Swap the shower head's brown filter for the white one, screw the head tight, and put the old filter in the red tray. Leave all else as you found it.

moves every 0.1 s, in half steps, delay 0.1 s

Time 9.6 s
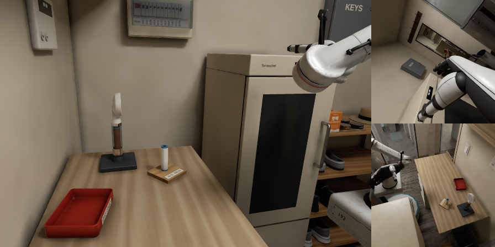C516 R606493452500489599600501501136t521485675i530648677m506649678r482650673l460647646e664459376

hold
Ri499500500m500498500
Ri497500500m500473498r500485502l500497502
Ri494500500m501437479r501441491l502469509
Ri493500499m502424446r502417458l509424494
Rm503448440r503433425l510416454
Rm502480459r502471437l506449436
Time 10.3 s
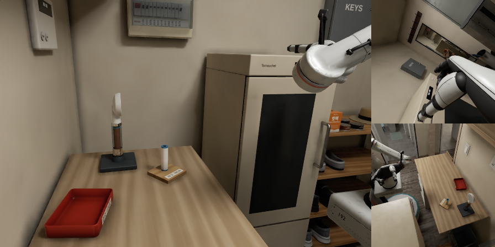C516 R606493452500489599600501501103t521484675i523645677m507571637r484571644l467584648e664459376

Rm501496485l501487453
Rm500499491r501500493l500501482
Ri500501500r500500497l501501493
R482496495497494493500t500506501i500496500l501501495
R456492489490486483500t500511501i500490500
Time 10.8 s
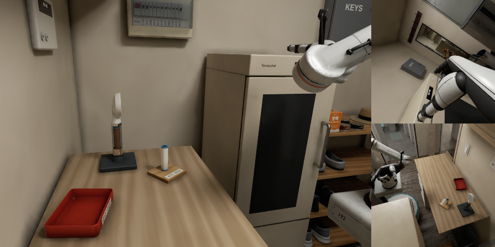C516 R605493452499489599600500501097t521485675i522643678m509562606r486557595l470555587e664459376

R436488485485482476500t500514501i500488500
R429488484483480472500t500513500i500489500
R428488482485478472500t500512500i500488500
R429486479487478471500t500512500i500488500
R430486477486478469500t500512500i500489500
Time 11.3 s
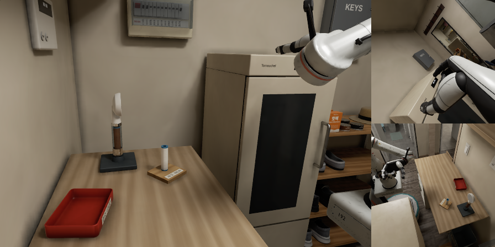C516 R587491447481506598596479520066t522506677i522623678m509562606r486557594l470555585e663458380

R431488474488478468500t500511500i500488500
R435488472488476468500t500510500i500488500
R437488471488476468500t500510500i500488500
R439488471491478469500t500510500i500489500
R438490469492478468500t500510500i500495500
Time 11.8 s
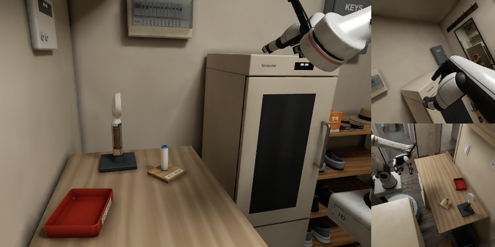C516 R568489439467525591580456541039t522523677i522604678m509562606r486557594l470555585e661458383

R442490469492478467500t500510500i499496500
R445490470492480467500t500506499i500490498m500500498r500501498l500501499
R445490470493480466500t499500500i500498500m500501500r500501500l501500500
R446492472493480466500t500501500i500498500
R448492473493480466500t501510498i501492498m500500498r500500498l501500498
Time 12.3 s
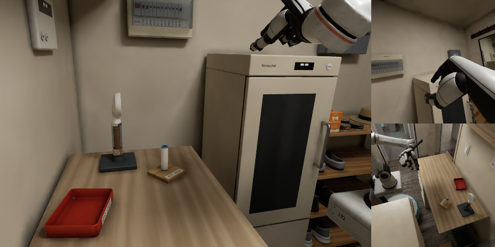C516 R550487430463545581551437558026t521532676i522597678m509562605r486557594l470555585e657457385

R451492474494480468500t500502500i499501500m500500501r500500501l500500501
R452494476494480468500m500500501r500500501l500500501
R452494480493480466500
R452496482493480466500
R453496484494478468500i500501500
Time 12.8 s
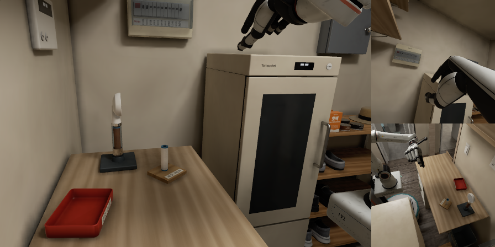C516 R538486423467560573521429568024t521535676i522598678m509562605r486557594l470555585e654457385

R452496486494478468500
R452498491494480468500
R453498493494480468500
R452498495492478468500
R452500500493478470500
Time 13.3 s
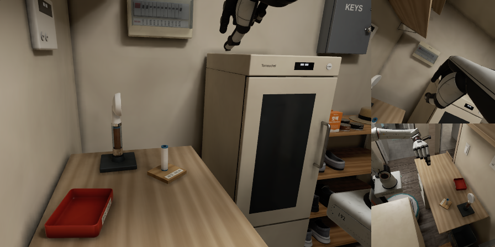C516 R524487419478575563482434573024t521535676i522598678m509562605r486557594l470555585e649456382

R450500505493476470500
R447500509493474470500
R447500513492474473500
R445502518493474475500
R441500524493472475500
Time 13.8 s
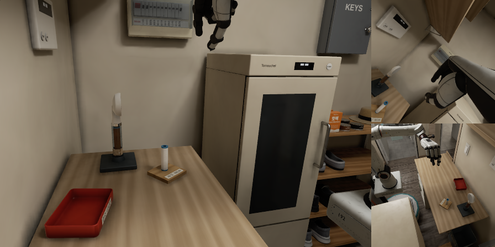C516 R511488421488583554452447570024t521535676i522598678m509562605r486557594l470555585e643455380

R439500530492470477500
R438502537493470479500
R436504544494468481500
R434508549494468481500
R437512555494466483500
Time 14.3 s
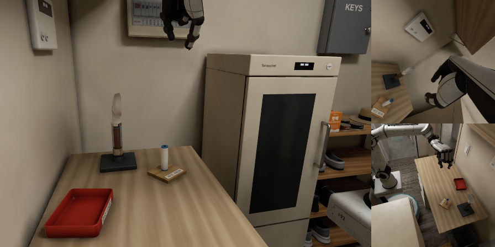C516 R494489429495589545423467555024t521535676i522598678m509562605r486557594l470555585e630455380

R437516559498466486500
R442522561499466487500
R446532560498464486500
R449540553499464487500
R451548546499464487500
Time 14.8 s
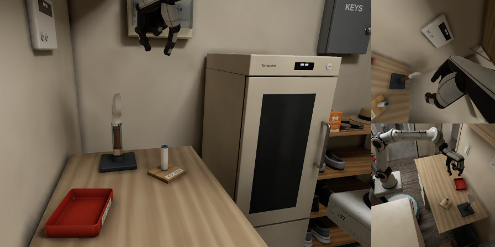C516 R476498445497591541404486524024t521535676i522598678m509562605r486557594l470555585e609460387

R455554538499464487500
R459556531498464490500
R461558526499464492500
R463560521497464493500
R465558516498464495500
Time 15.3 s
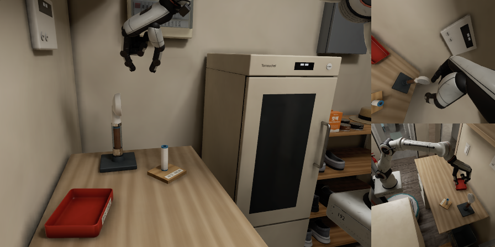C516 R465512452495592539400497494024t521535676i522598678m509562605r486557594l470555585e597466395

R469552514498466496500
R480536509497476499500
hold
hold
hold
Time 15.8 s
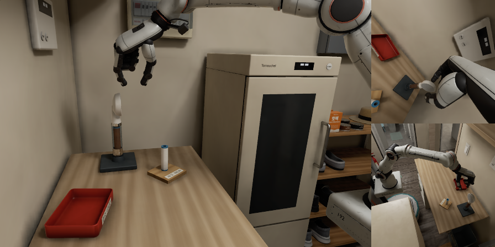C516 R459521454490593536404500473024t521535676i522598678m509562605r486557594l470555585e589473402

hold
R502500499500500500500
B501499500
B507492500
B518480500
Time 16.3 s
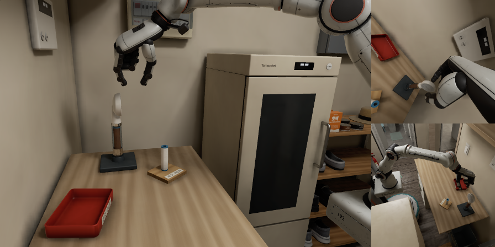C516 R459521455490593536404500473024t521535676i522598678m509562605r486557594l470555585e589473402

B527470500
B531466500
B528469500
B520478500
B509490500
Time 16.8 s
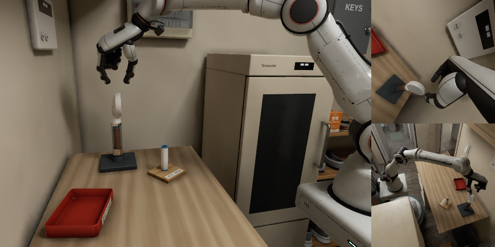C516 R440522468490593536404500473024t521535676i522598678m509562605r486557594l470555585e573473413

hold
hold
hold
hold
hold
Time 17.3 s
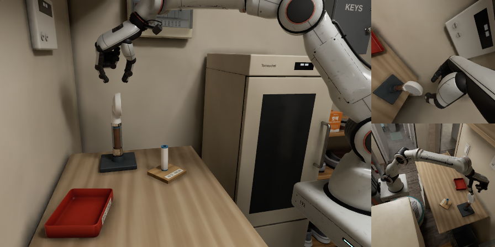C516 R440521468490593536404500473024t521535676i522598678m509562605r486557594l470555585e570472415

hold
hold
R499522498505502502500
R497548497508506503500
R497560493507506501500
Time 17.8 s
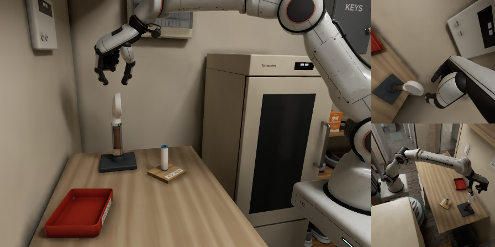C516 R439525468490592538403500474024t521535676i522598678m509562605r486557594l470555585e570472415

R500558491505502502500
R504554489
R507546490t500503500i499497500
R504526494t500505500i499495500
R503510497i500495500
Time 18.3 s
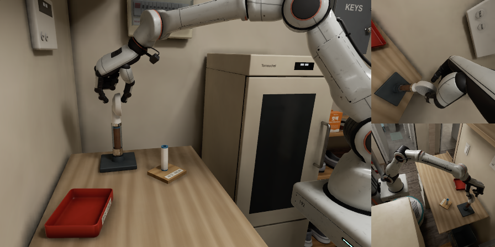C516 R439540466490591541403500476022t521536676i521597678m509562605r486557594l470555585e572471413

Rt500499500i500494500
Ri500494500
Ri500494500
Ri500494500
Ri501494500
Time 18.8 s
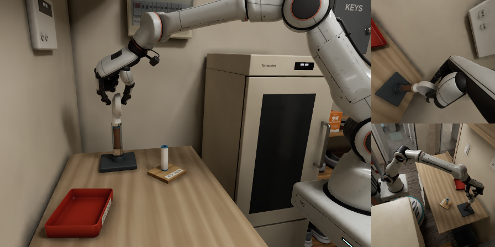C516 R439541466490591541403500476018t521536677i522588678m509562605r486557594l470555585e572471413

Ri501494500
Ri501494500
Rt501507499i501493498r500500499l500500499
Rt502519496i503482493m500500496r500500496l501501497
Rt503530491i505472487l501501496
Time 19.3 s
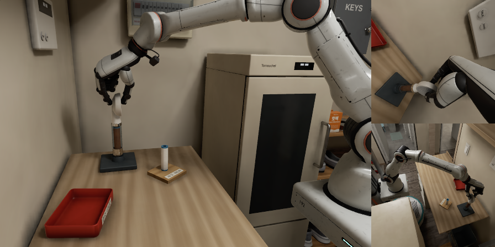C516 R439541466490591541403500476014t521537676i523582678m509562604r486557592l470556584e572471413

R504498498500498500500t503532490i506469486m500500495r500500496l501501496
R506498499500486500500t503533490i506468486m500500495r500500496l501501496
R506498499500472500500t503532490r500500496
R507498501500464500500m500500496r500501496l500501497
R507500501500462500500t500531490m500500496r500501496l500501497
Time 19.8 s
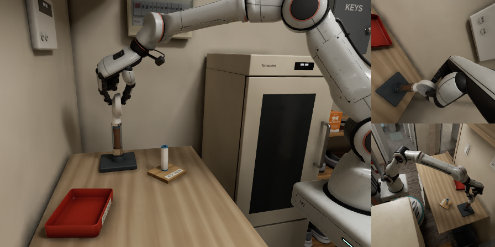C516 R439541466484590540407500463012t524540676i522583678m509563598r486557587l470557578e572471414

R505500502500464500500
R505500502497464499500t498530491m500500496r500501496l500501497
R505500502497462499500
R505500502498462501500m500500496r500501497l500501497
R505500502498462501500m500501496r499502498
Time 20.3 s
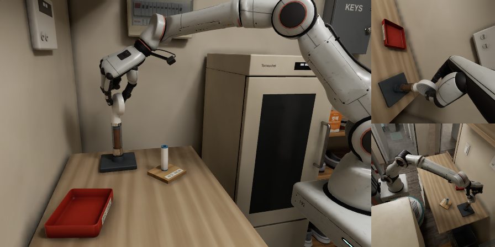C516 R439541466471590532426500433012t523539676i522583678m509563592r486558581l469559574e569475420

R506500504499464498500
R504500505499464498500
R504500505499466498500
R504500505499480498500
hold
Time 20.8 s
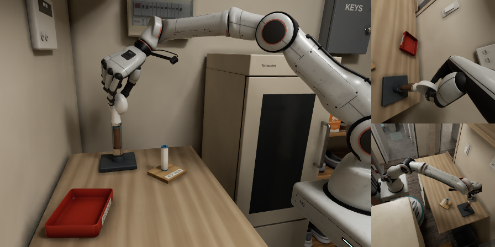C516 R440541466462590520452500412013t522539676i522583678m509564589r486560579l469559572e562485429

R503500501
hold
Rt501524493i505475490r500501500
R502502499t500508498i501491497
R502504499t500499500i500501500r500499500
R505504498t500499500i499501500r500499500
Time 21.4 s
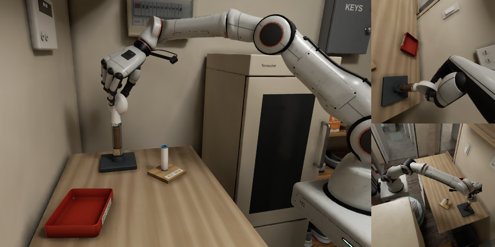C516 R439541466463591520452500412014t521538676i523583678m509564589r486560580l469559572e562485429

R510502498t501499500i500502500
R524500494496506502500t501498500i500502500
R538496492493512503500t500495500i499506499m500499502r500500502l500499502
R555492501492516506500t500491500i499516499m500500503r500497504
R560494521492516506500t500487500i499522498m500498510r500498508l501497507
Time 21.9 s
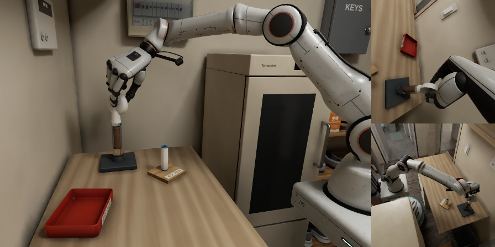C516 R445541465462591519447496415023t521534676i522591678m509563590r486559581l468559573e567479427

R547498551492514506500t500486500i500524498m500499506r500499506l501499504
R521502572492514506500t500492500i501518498m500499510r500500504l501498507
R485504570491516504500t500498500m500500508r500500503l501499506
R452504554494516505500t500502500i498502500r500500503
R433506517497518503500t500503500i498498501r500500503
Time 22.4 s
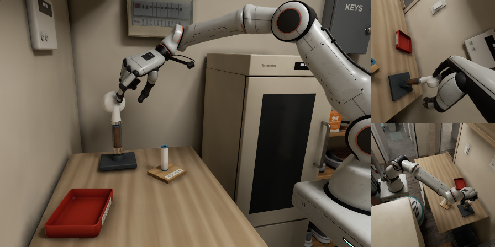C516 R449541480459590516436485424049t521521676i524620676m509562604r486557590l470556583e571479432

R433504477501518502500i497496501r500500503l500500501
R461498443503518501500i497493501r500500503
R496494423503518503500i498491501
R534490425503516503500i500494501
R563494445503516501500
